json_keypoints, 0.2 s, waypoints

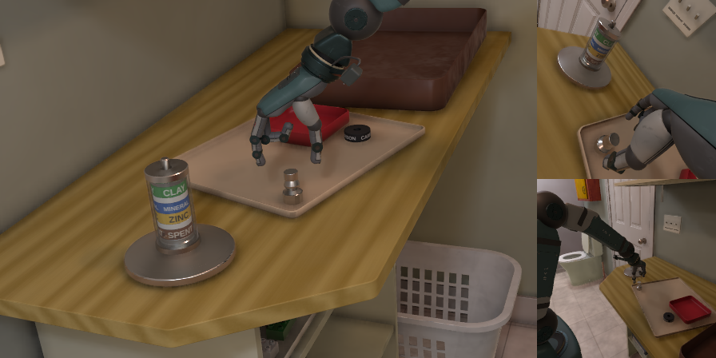R 587 55 79, 0 1 -100, 100 7 0, 45, tips 15 6 125, 15 88 125, 6 44 74. Base. Camera 374 1159 565, 20 -89 -42, -98 -17 -10
{"arm": {"points": [587.8, 54.1, 199.4, 554.7, 52.6, 79.5, 619.9, 56.9, 79.2], "thumb": [15.4, 5.8, 124.6], "index": [15.2, 88.5, 125.3], "middle": [6.1, 43.7, 74.2]}, "base": [0.0, 0.0, 0.000]}

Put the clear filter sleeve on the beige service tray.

{"arm": {"points": [601.8, 64.8, 236.1, 567.2, 70.8, 116.4, 635.2, 72.0, 116.1], "thumb": [15.5, 3.6, 124.5], "index": [15.3, 89.9, 125.2], "middle": [6.3, 43.7, 74.5]}}
